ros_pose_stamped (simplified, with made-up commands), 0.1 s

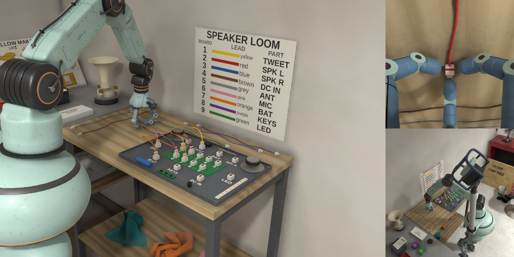R 513 210 10, 1 7 -100, -80 60 3, 25, tips 0 -20 132, 18 11 133, -18 11 132. Base. Camera -412 -900 603, 69 61 -39, 67 -74 2
pose: {position: {x: 0.5127, y: 0.2096, z: 0.0096}, orientation: {x: -0.446, y: 0.894, z: 0.030, w: 0.023}}
gripper: {position: 0.0252}
thumb: {thumb_x: 0.0000, thumb_y: -0.0203, thumb_z: 0.1325}
index: {index_x: 0.0180, index_y: 0.0106, index_z: 0.1326}
middle: {middle_x: -0.0175, middle_y: 0.0107, middle_z: 0.1324}
base: {forward: 0.0000, left: 0.0000, turn_left: 0.000}

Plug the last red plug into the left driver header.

pose: {position: {x: 0.5128, y: 0.2096, z: 0.0026}, orientation: {x: -0.446, y: 0.894, z: 0.030, w: 0.023}}
gripper: {position: 0.0251}
thumb: {thumb_x: 0.0000, thumb_y: -0.0210, thumb_z: 0.1329}
index: {index_x: 0.0183, index_y: 0.0105, index_z: 0.1328}
middle: {middle_x: -0.0174, middle_y: 0.0107, middle_z: 0.1325}
base: {forward: 0.0000, left: -0.0002, turn_left: 0.000}
